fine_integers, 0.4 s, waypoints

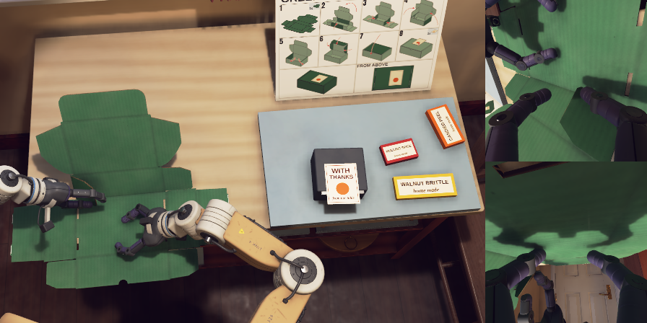R 437 -51 19, 8 77 -63, -98 17 8, 49, tips 0 -32 146, 0 33 146. L 503 15 57, 7 -64 -76, -2 77 -64, 34, tips 0 25 146, 0 -26 147. Base. Camera 65 -317 1389, 37 -2 -93, -3 -100 1
43657,-5137,1911,-15032,18575,8110,4899,0,-3239,14560,0,3320,14628,50278,1476,5739,-719,28950,-10537,3431,0,2528,14602,0,-2564,14672,0,0,0

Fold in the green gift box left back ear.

43713,-5335,958,-15022,18888,8236,6181,0,-4458,14749,0,3345,14633,50240,1476,5990,-626,28882,-9825,3453,0,2526,14594,0,-2549,14675,0,8,-2
